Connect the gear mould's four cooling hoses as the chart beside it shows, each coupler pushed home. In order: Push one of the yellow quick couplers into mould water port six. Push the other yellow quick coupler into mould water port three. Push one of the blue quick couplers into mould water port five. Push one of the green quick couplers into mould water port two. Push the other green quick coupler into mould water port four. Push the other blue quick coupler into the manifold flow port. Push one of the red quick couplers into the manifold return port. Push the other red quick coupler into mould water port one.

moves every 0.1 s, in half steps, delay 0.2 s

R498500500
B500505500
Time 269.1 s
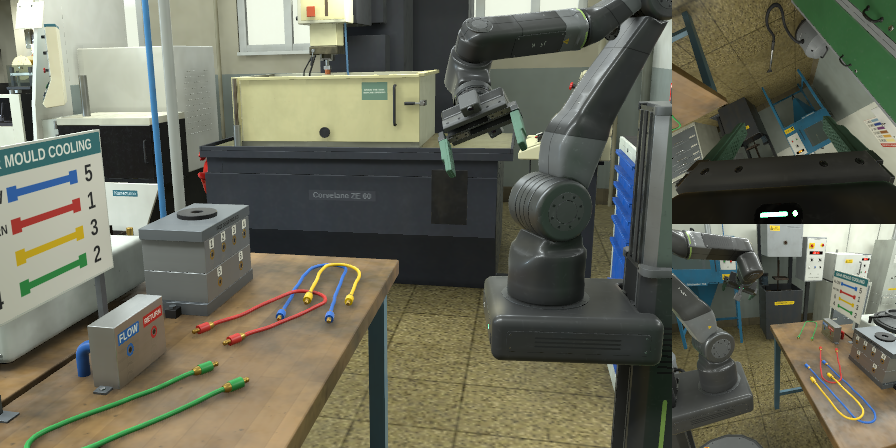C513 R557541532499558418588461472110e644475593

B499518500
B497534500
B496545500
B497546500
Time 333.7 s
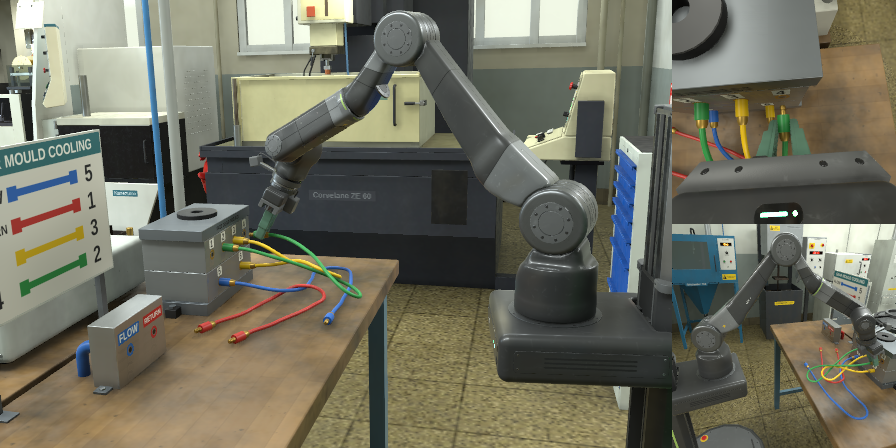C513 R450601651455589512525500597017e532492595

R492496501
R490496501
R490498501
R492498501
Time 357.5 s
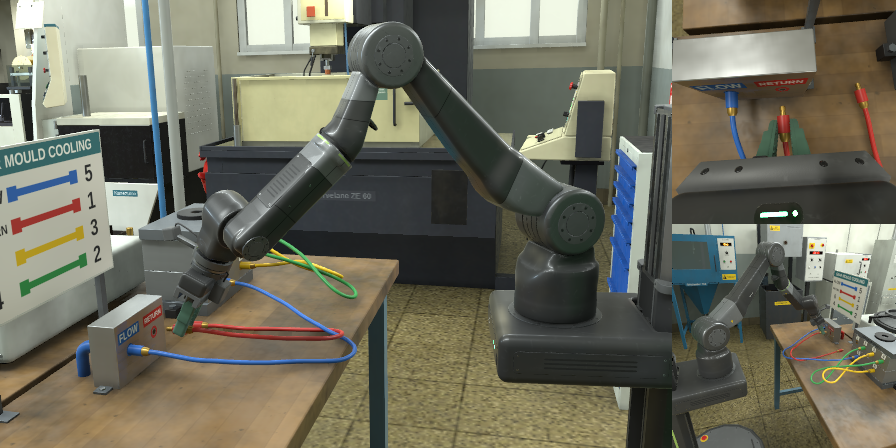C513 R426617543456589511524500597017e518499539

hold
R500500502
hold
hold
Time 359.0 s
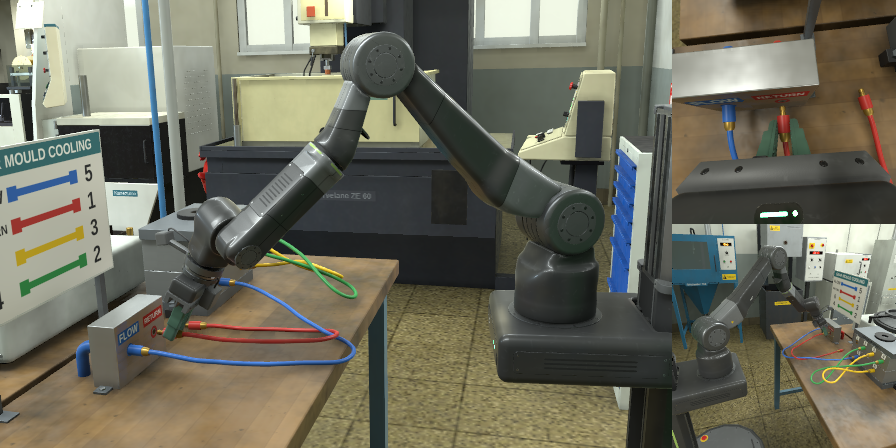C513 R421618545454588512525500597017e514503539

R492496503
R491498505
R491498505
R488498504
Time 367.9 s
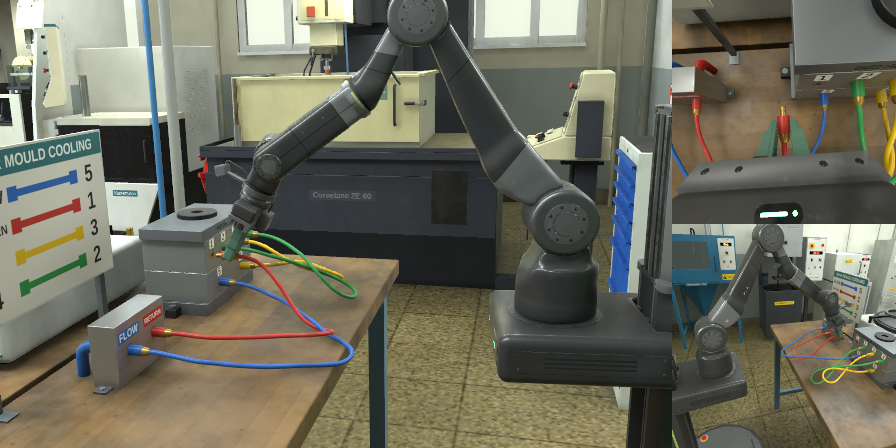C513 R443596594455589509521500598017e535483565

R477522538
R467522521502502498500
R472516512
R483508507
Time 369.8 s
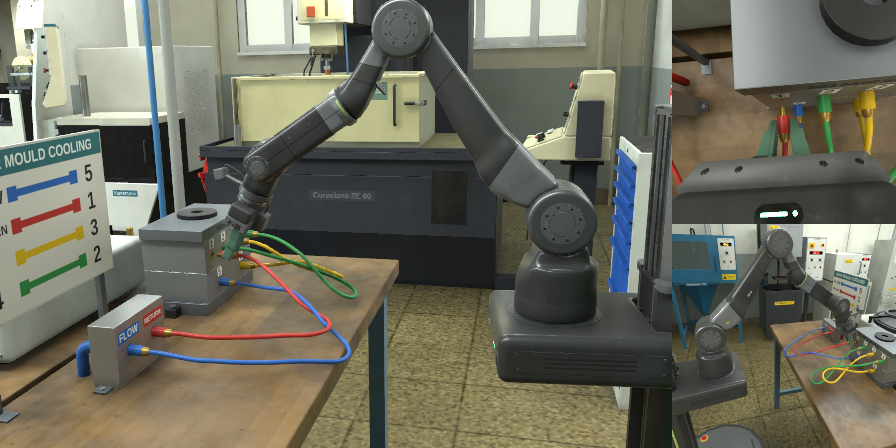C513 R438601607457590511525500597017e528488572

R492498501
R492498501
R492498501
R492498503
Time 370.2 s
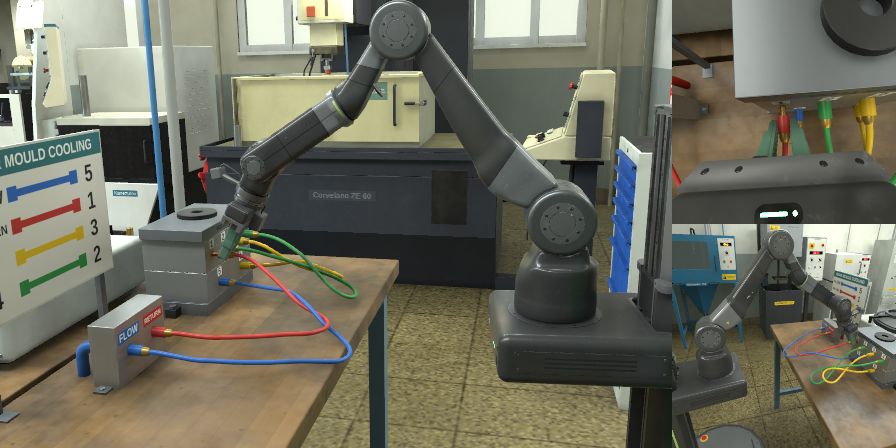C513 R436601608456589511524500597017e527489572

R490498503500500500500
R488498504
R486498504
R486498504
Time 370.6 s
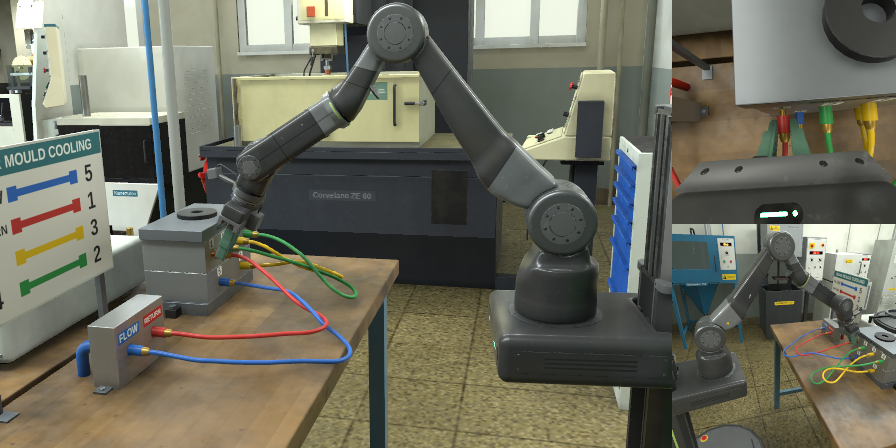C513 R434601608457590511524500597017e525491573

R483498505
R481498505
R479498505
R484498504
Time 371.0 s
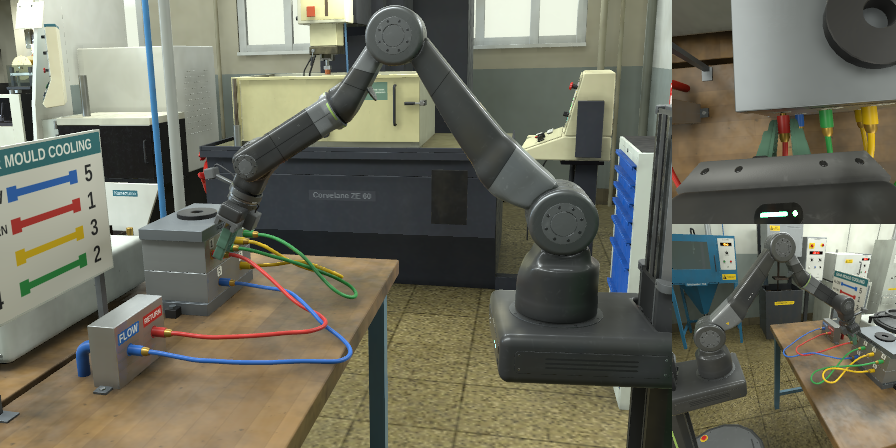C513 R433601609458590510524500597017e524492573

R490498503
R494498501
R500498500
R504498499
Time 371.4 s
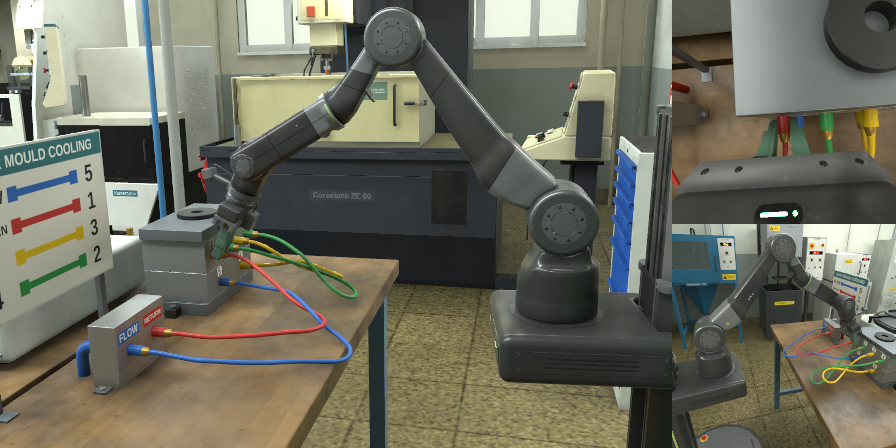C513 R432601609458590510524500597017e524492573

R508496499
R510496499
hold
hold
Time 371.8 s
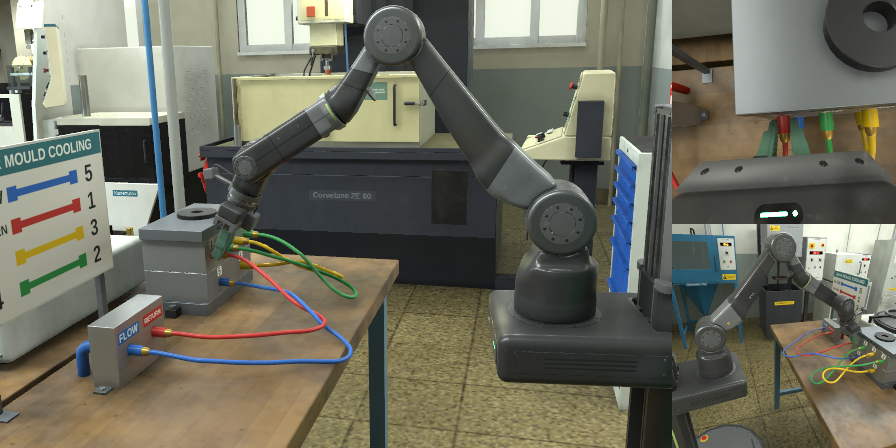C513 R432601609457589511524500597017e525491573

R504496499500500500500
hold
hold
hold
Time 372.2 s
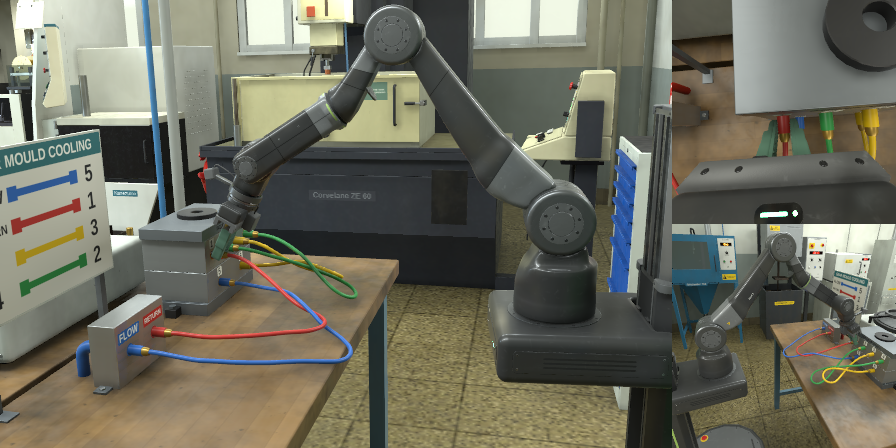C513 R432601609456589511524500597017e525491573

R502498500
hold
hold
hold
R502498500500500500513
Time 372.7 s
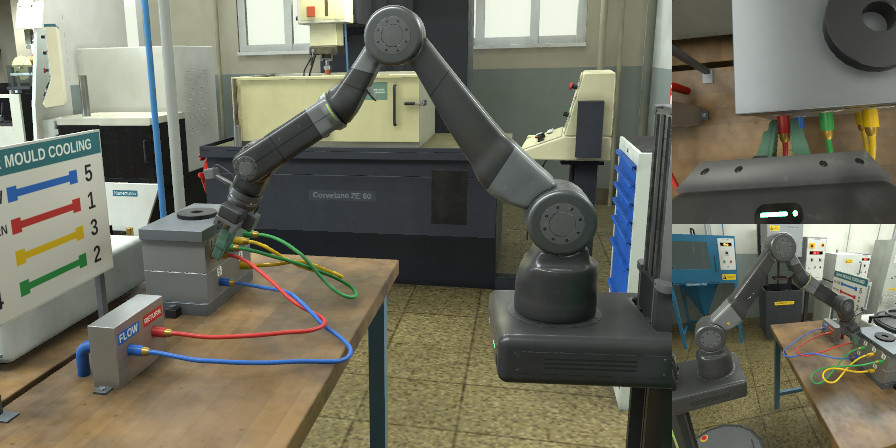C513 R432601609456589511524500597017e525491573

hold
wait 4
R504498499
R514484496
R525466492
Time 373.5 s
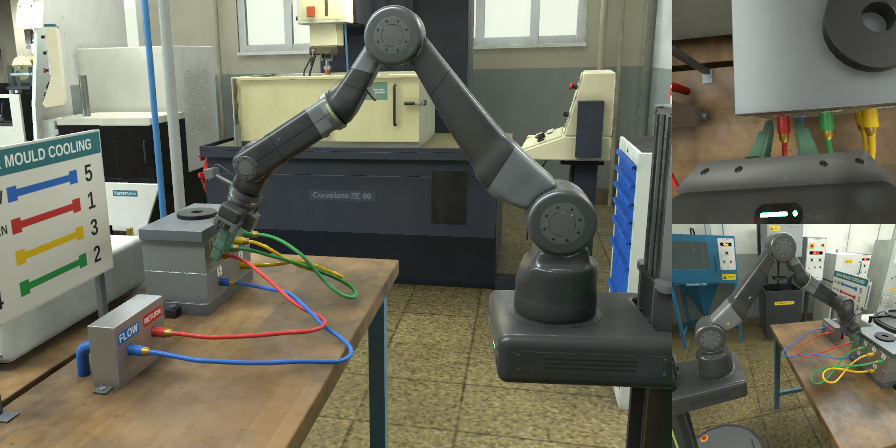C513 R432601609456589511524500597030e525491573

R537444490
R545428489500500498500
R549416487
R552414486500500500509
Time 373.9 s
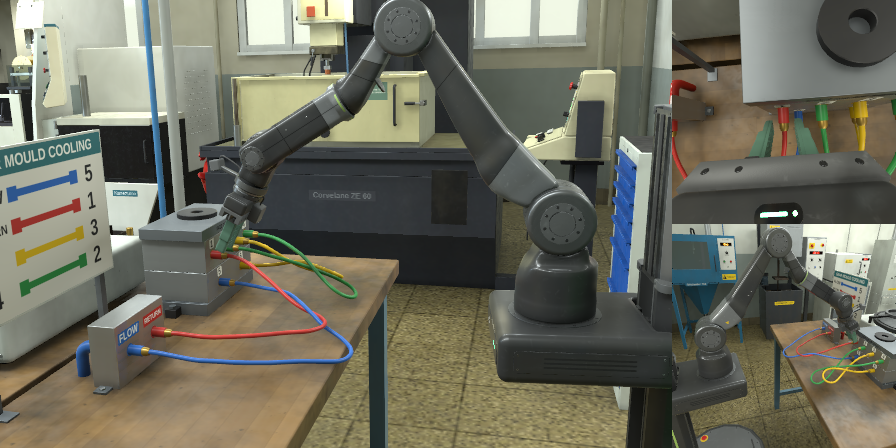C513 R437595608456589511524500597030e530486572

R560420485
R566428484500500500525
R566442482
R560456483500500498537
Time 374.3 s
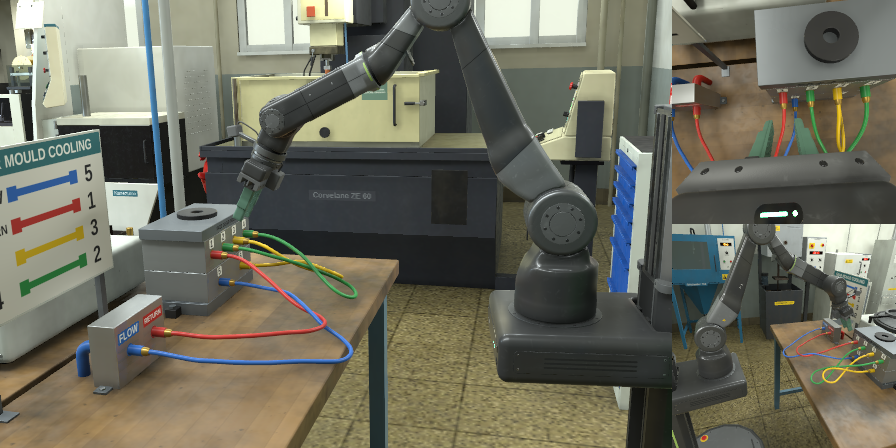C513 R448577605456589511524500597030e546476568

R551468486
R541476490
R529482494
R519488495
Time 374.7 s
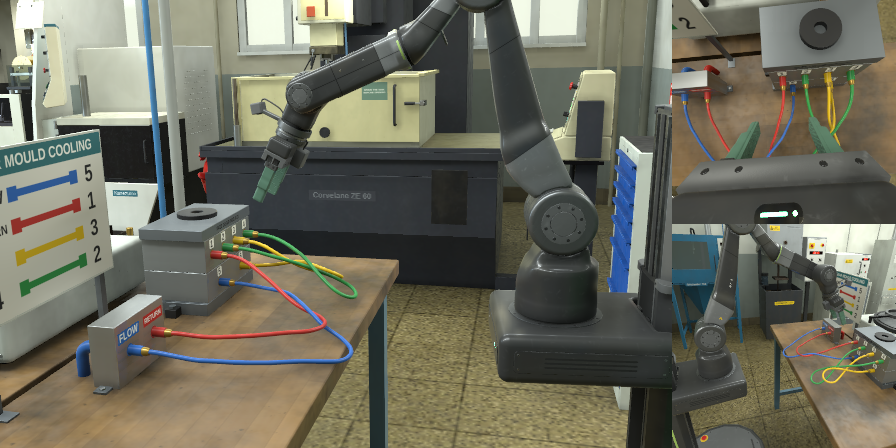C513 R460567602457589511524500597070e561469565

R510494497
hold
R502500500
hold
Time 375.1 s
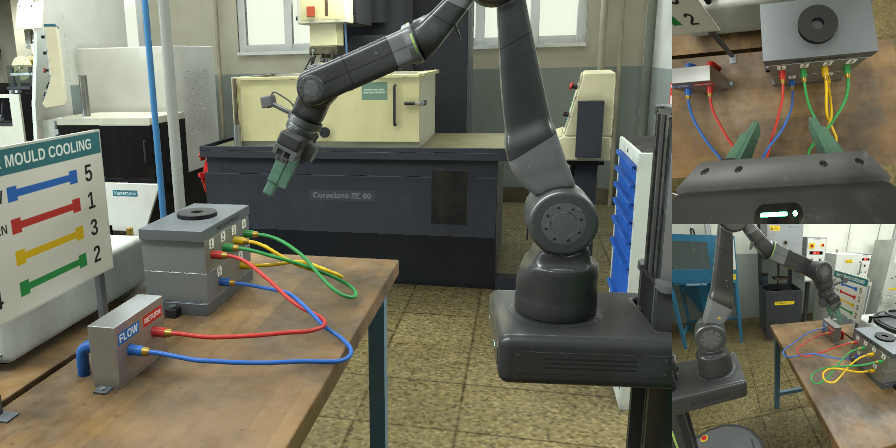C513 R465565601457590511524500597070e566468564

hold
hold
hold
hold
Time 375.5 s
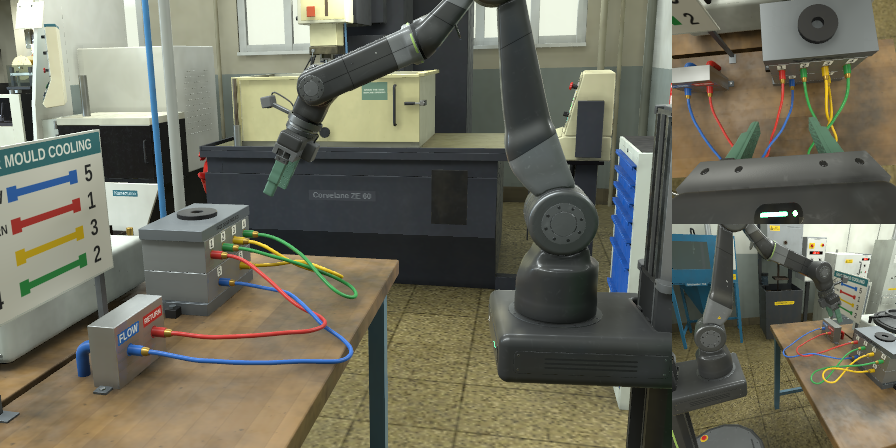C513 R465565601457590511524500597070e566468564

hold
hold
hold
hold
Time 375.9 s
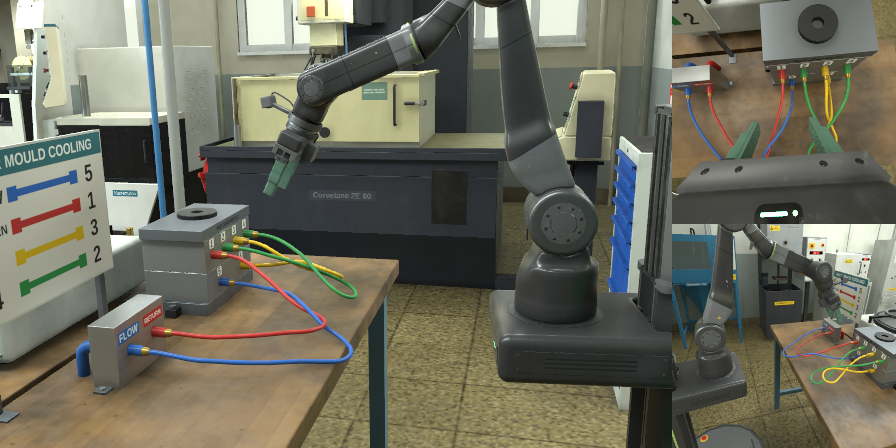C513 R465565601457590511524500597070e566468564

done
